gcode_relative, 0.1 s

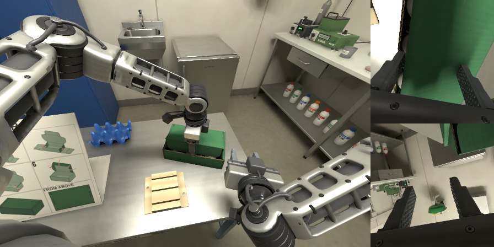R 393 -76 162, 91 5 -40, -5 100 2, 50. L 462 86 94, 14 2 -99, 99 7 14, 75. Base. Head 16 45. Camera 118 22 526, 68 19 -71, 27 -96 0

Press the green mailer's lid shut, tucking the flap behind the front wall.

T2 G91 G1 X-1.4 Y0.0 Z0.0 A-0.2 B0.1 C0.0 S81.1
